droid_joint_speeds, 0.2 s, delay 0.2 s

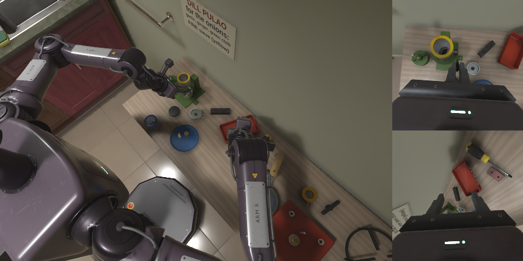R joints 55 71 -57 116 -59 -17 9, 533 -242 200, 52 25 -82, -74 -34 -58, 68. L joints 78 38 -88 106 -65 -35 -44, 551 83 158, 52 -12 -84, -21 -98 0, 8. Torso joints 827. Base. Camera 237 -373 952, 24 32 -92, 62 -78 -11

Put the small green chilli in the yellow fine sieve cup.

[0.00, 0.00, 0.00, 0.00, 0.00, 0.00, 0.00, 0.39, -0.01, 0.00, 0.00, -0.30, 0.16, 0.13, -0.31, 0.92, 0.000, 0.000, 0.000, 0.00]
